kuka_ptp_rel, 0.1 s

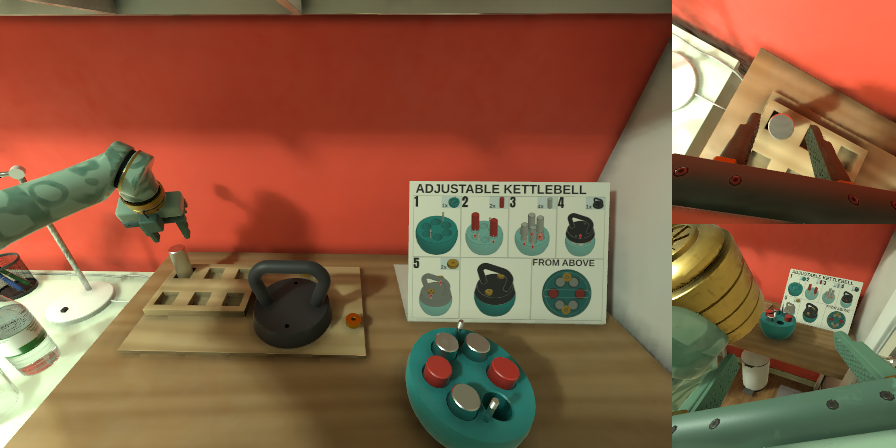R joints -42 -2 112 138 -63 121 -114, 107 -346 282, 80 57 -19, 59 -72 35, 110. L joints 90 76 -73 84 -139 92 18, 555 585 144, 34 26 -90, 59 -80 -1, 53. Torso joints 244. Base. Head 22 31. Camera 190 34 501, 79 32 -52, 37 -93 0

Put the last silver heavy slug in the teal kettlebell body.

R: PTP_REL {A1 0.04, A2 -0.06, A3 -0.14, A4 0.00, A5 -0.20, A6 0.09, A7 -0.13}
L: PTP_REL {A1 0.61, A2 -0.11, A3 -2.33, A4 -0.39, A5 1.05, A6 -2.13, A7 1.24}
L: GRIP(53.1)
